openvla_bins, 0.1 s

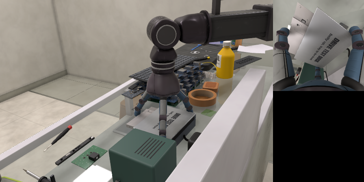R 75 84 693, 5 91 41, 82 20 -54, 142, tips 0 -88 144, 80 44 142, -86 46 138. Camera 400, -7 -91 -40

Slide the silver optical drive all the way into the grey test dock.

128 128 128 128 128 128 255 128 134 129 127 129 128 128 128 128
